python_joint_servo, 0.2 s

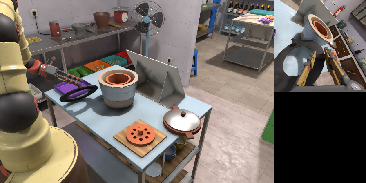R joints -65 28 37 85 -62 76 -79, 454 352 989, 66 -61 -45, -18 -70 69, 33. Torso joints 268. Base. Camera -97 -590 1569, 64 57 -52, 67 -74 1
arm.servo_j([-1.138, 0.485, 0.648, 1.486, -1.076, 1.318, -1.384])
arm.gripper.move(0.033)
torso.move(0.268)
base.move(0.000, 0.000, 0.000)

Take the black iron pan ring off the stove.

arm.servo_j([-1.130, 0.400, 0.724, 1.569, -1.129, 1.203, -1.167])
arm.gripper.move(0.000)
